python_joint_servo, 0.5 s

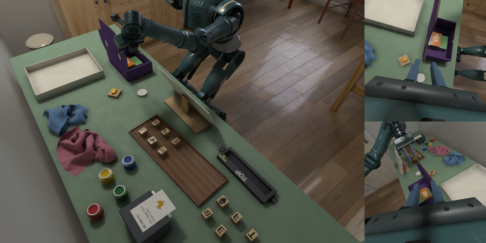R joints 101 39 -63 74 -61 73 -26, 565 -113 318, 29 80 -52, 93 -36 -4, 28. L joints 95 22 -48 41 -88 109 -62, 602 177 213, 0 -56 -83, -100 0 0, 28. Torso joints 203. Base. Camera 929 1041 788, -38 -53 -76, -81 59 -1
right.servo_j([1.769, 0.687, -1.108, 1.293, -1.065, 1.279, -0.448])
right.gripper.move(0.028)
left.servo_j([1.666, 0.379, -0.840, 0.716, -1.529, 1.908, -1.089])
left.gripper.move(0.028)
torso.move(0.203)
base.move(0.000, 0.000, 0.000)

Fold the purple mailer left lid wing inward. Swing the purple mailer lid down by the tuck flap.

right.servo_j([1.696, 0.464, -1.037, 0.722, -0.919, 1.626, -1.066])
left.servo_j([1.703, 0.335, -0.862, 0.613, -1.554, 1.917, -1.152])
